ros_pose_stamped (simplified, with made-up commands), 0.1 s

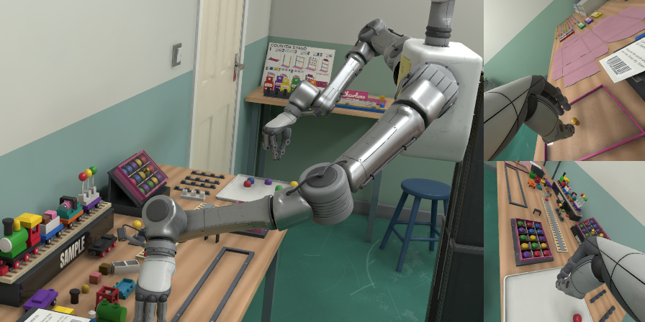R 464 -350 162, 0 0 -100, 78 63 0, 0, tips 17 40 134, 20 53 135, 7 47 74, -11 45 65. L 623 677 64, -1 6 -100, 15 -99 -6, 26, tips 15 -29 134, 26 -72 135, 6 -72 135, -11 -43 71. Base. Camera 324 1904 802, 11 -95 -28, -99 -13 8
right_pose: {position: {x: 0.4644, y: -0.3497, z: 0.1619}, orientation: {x: -0.430, y: -0.903, z: -0.001, w: 0.001}}
right_gripper: {position: 0.0000}
right_thumb: {thumb_x: 0.0169, thumb_y: 0.0404, thumb_z: 0.1337}
right_index: {index_x: 0.0200, index_y: 0.0532, index_z: 0.1350}
right_middle: {middle_x: 0.0066, middle_y: 0.0472, middle_z: 0.0741}
right_ring: {ring_x: -0.0106, ring_y: 0.0450, ring_z: 0.0652}
left_pose: {position: {x: 0.6233, y: 0.6775, z: 0.0636}, orientation: {x: -0.997, y: -0.078, z: 0.001, w: 0.030}}
left_gripper: {position: 0.0263}
left_thumb: {thumb_x: 0.0150, thumb_y: -0.0292, thumb_z: 0.1344}
left_index: {index_x: 0.0255, index_y: -0.0717, index_z: 0.1352}
left_middle: {middle_x: 0.0064, middle_y: -0.0717, middle_z: 0.1351}
left_ring: {ring_x: -0.0109, ring_y: -0.0435, ring_z: 0.0715}
base: {forward: 0.0000, left: 0.0000, turn_left: 0.000}

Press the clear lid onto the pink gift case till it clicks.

right_pose: {position: {x: 0.4643, y: -0.3494, z: 0.1620}, orientation: {x: -0.430, y: -0.903, z: -0.001, w: 0.001}}
right_thumb: {thumb_x: 0.0180, thumb_y: 0.0437, thumb_z: 0.1327}
right_index: {index_x: 0.0198, index_y: 0.0562, index_z: 0.1350}
right_middle: {middle_x: 0.0066, middle_y: 0.0472, middle_z: 0.0740}
right_ring: {ring_x: -0.0106, ring_y: 0.0447, ring_z: 0.0658}
left_pose: {position: {x: 0.6220, y: 0.6774, z: 0.0644}, orientation: {x: -0.997, y: -0.078, z: 0.001, w: 0.030}}
left_gripper: {position: 0.0262}
left_thumb: {thumb_x: 0.0149, thumb_y: -0.0292, thumb_z: 0.1344}
left_middle: {middle_x: 0.0063, middle_y: -0.0719, middle_z: 0.1352}
left_ring: {ring_x: -0.0109, ring_y: -0.0434, ring_z: 0.0718}
base: {forward: 0.0000, left: 0.0001, turn_left: 0.000}
